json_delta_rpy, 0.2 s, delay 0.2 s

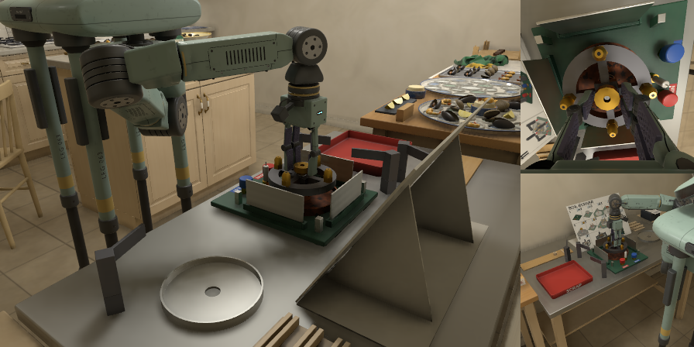R 644 45 104, 0 0 -100, -100 9 0, 43. Base. Camera 1114 -643 445, -60 70 -40, 76 64 -2

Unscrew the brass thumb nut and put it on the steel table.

{"arm": {"grip": 0.23}}
